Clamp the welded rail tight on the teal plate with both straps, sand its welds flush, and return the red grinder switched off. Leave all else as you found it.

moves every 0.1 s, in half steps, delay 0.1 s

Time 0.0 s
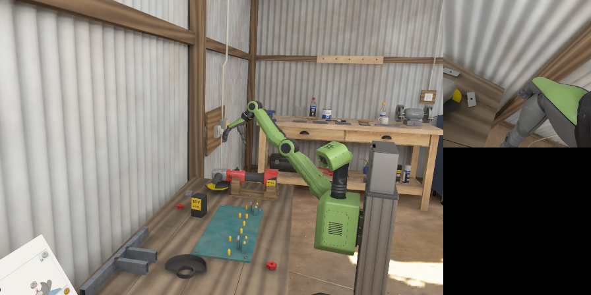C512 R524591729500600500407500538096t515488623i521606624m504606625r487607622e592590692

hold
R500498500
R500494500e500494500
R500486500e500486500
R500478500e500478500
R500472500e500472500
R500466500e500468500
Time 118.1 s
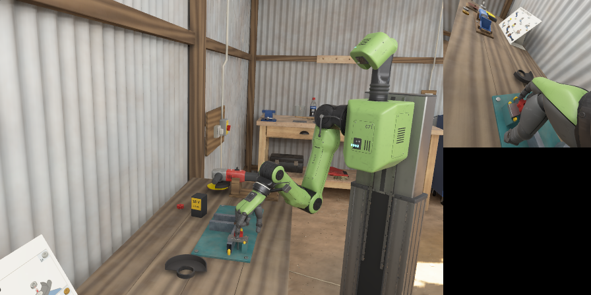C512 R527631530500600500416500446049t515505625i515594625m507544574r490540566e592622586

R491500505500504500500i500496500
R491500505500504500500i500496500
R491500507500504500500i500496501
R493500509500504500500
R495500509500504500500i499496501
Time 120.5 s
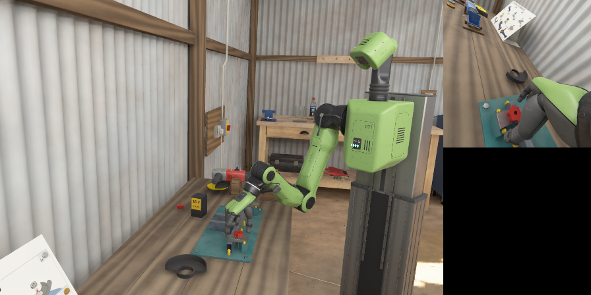C512 R519631529499600502414500449046t515505625i515588626m507544574r490540566e585620584

R505500497515472510500t500503500i500496500
R503500496515472510500i500496500
R504502499512472512500i500495500
R504500499512472514500t500502500i500495500
R504500499512474514500t500502500i500495500
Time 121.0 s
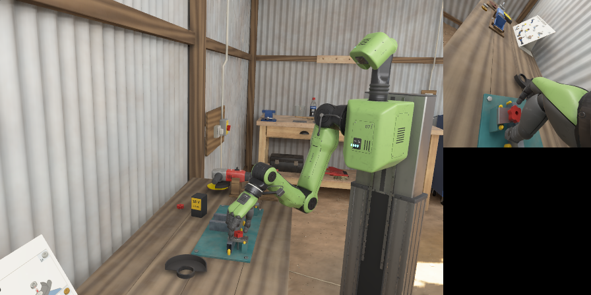C512 R519631529487598513430500429038t515509625i515581626m507544574r490540566e587620583

Rt500503500i500495500
R500500498502496502500t500503500i500494500
Rt500504500i500494500
R500500500t500504500i500494500
Rt500504500i500494500
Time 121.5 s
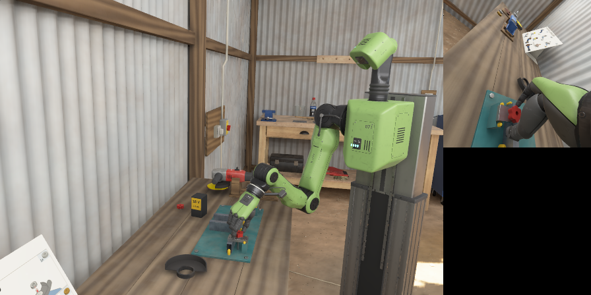C512 R519631528479596516439500421030t515513625i515572626m507544574r490540566e588620583

Rt500505500i500494500
Rt500505500i500494500
Rt500506500i500494500
Rt500506500i500499500
R500500500500502498500t500506499
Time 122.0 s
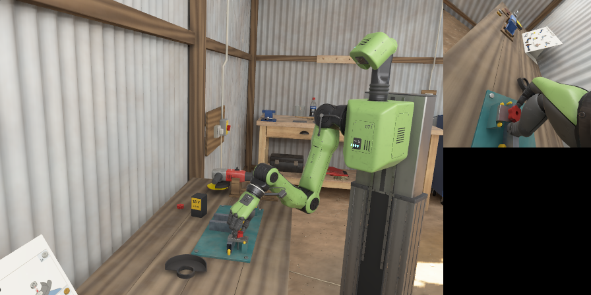C512 R519631528479597516439500421020t515520625i515566626m507544574r490540566e588620583

R500500502499506496500t500506500i500500499
R500500502495512495500t500506500
R498500502491518491500t500504499i501492498
R498500502488524488500t502514496i503481495m500500498r500500498
R496500501486528488500t503524491i505471489m500500497r500500497
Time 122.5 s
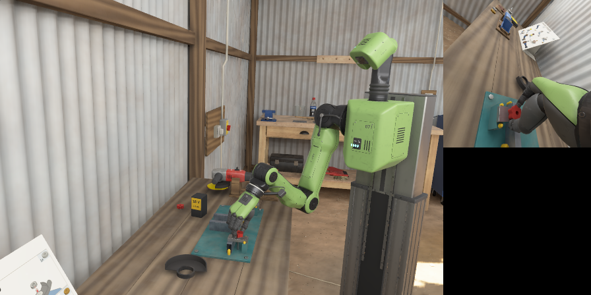C512 R519631529486598513431500428014t514526625i515566626m507544574r490540566e587620583

R497500504486530488500t505529489i506469487m500500497
R499498504486528488500i505470487m500500497r500500497
R499498504485528490500m500500497r500500497
R497498504485528490500t507529490m500500497
R499498506483530489500m500500497r500501497
